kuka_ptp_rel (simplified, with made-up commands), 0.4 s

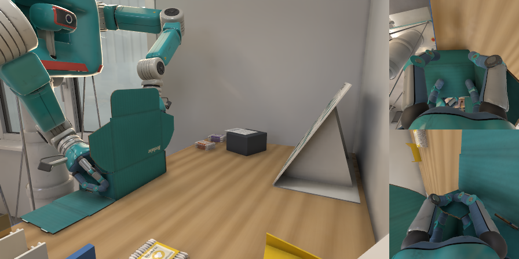R joints 61 12 -128 97 7 -94 14, 363 -133 818, 81 -12 -58, -29 77 -57, 2, tips 0 -8 122, 8 0 123, 0 7 122, -7 0 123. L joints 81 31 -112 101 71 -42 -49, 375 81 889, 5 -16 -99, 82 58 -5, 69, tips 0 43 123, 42 0 123, 0 -40 122, -44 0 123. Torso joints 592. Base. Camera 747 -558 1057, -33 92 -20, 94 33 -2

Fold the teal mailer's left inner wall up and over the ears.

R: PTP_REL {A1 0.01, A2 -0.07, A3 0.05, A4 -0.04, A5 0.07, A6 -0.02, A7 -0.07}
R: GRIP(0.0)
L: PTP_REL {A1 -1.09, A2 -10.02, A3 -1.71, A4 -6.78, A5 -5.67, A6 -7.18, A7 7.97}
L: GRIP(64.5)
L: SET_thumb({thumb_x 0.0, thumb_y -5.2, thumb_z 0.0})
L: SET_index({index_x -4.6, index_y 0.0, index_z 0.0})
L: SET_middle({middle_x 0.0, middle_y 4.8, middle_z 0.5})
L: SET_ring({ring_x 5.0, ring_y 0.0, ring_z 0.0})
